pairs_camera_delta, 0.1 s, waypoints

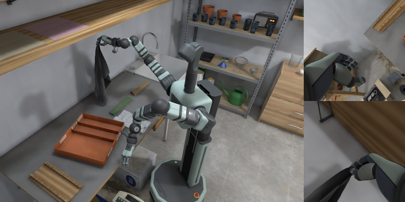R -386 -408 1532, -78 34 53, -57 -74 -36, 0, tips 15 44 100, 18 48 105, 4 43 104, -10 41 103. L -152 353 1253, -6 85 53, 34 -48 81, 40, tips 12 -13 105, 18 -65 105, 3 -65 106, -11 -66 102. Base. Camera 2039, 3 -78 -62

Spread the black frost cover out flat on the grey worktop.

R: position x=+0 y=+0 z=+0 thumb thumb_x=+3 thumb_y=+22 thumb_z=-15 index index_x=-2 index_y=-21 index_z=-10 middle middle_x=+0 middle_y=-5 middle_z=-3 ring ring_x=+0 ring_y=+0 ring_z=+0 | L: position x=+0 y=+1 z=+0 rotation rx=+0.5 ry=+0.1 rz=-0.2 grip=-1 thumb thumb_x=+0 thumb_y=+0 thumb_z=+0 index index_x=+0 index_y=+0 index_z=+0 middle middle_x=+0 middle_y=+1 middle_z=+0 ring ring_x=+0 ring_y=+0 ring_z=+0 | base forward=+0 left=+0 turn_left=+0.0
